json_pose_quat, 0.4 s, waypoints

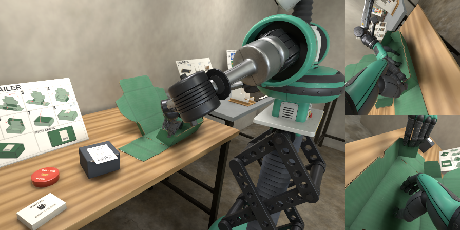R 478 0 797, 1 0 -100, 0 100 0, 50, tips 15 14 124, 21 79 125, 4 79 125, -13 80 121, -28 82 110. L 399 165 853, 34 -1 -94, -17 98 -7, 0, tips 15 -39 124, 21 -51 125, 2 -51 124, -13 -49 121, -28 -49 109. Base. Camera -142 920 1308, 54 -76 -36, -80 -60 6
{"right": {"position": [0.478, 0.000, 0.797], "rotation": [0.007, 0.001, 1.000, 0.002], "gripper": 0.050, "thumb": [0.015, 0.014, 0.124], "index": [0.021, 0.079, 0.125], "middle": [0.004, 0.079, 0.125], "ring": [-0.013, 0.080, 0.121], "little": [-0.028, 0.082, 0.110]}, "left": {"position": [0.399, 0.165, 0.853], "rotation": [0.170, -0.092, 0.981, -0.020], "gripper": 0.000, "thumb": [0.015, -0.039, 0.124], "index": [0.021, -0.051, 0.125], "middle": [0.002, -0.051, 0.124], "ring": [-0.013, -0.049, 0.121], "little": [-0.028, -0.049, 0.109]}, "base": [0.000, 0.000, 0.000]}

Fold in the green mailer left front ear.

{"right": {"position": [0.478, -0.001, 0.788], "rotation": [0.006, 0.001, 1.000, 0.002], "thumb": [0.015, 0.015, 0.124], "index": [0.022, 0.080, 0.125], "ring": [-0.012, 0.079, 0.121]}, "left": {"position": [0.416, 0.168, 0.852], "rotation": [0.060, -0.196, 0.979, -0.014], "thumb": [0.019, -0.079, 0.101], "index": [0.019, -0.027, 0.112], "middle": [0.005, -0.042, 0.120], "ring": [-0.011, -0.042, 0.118]}}
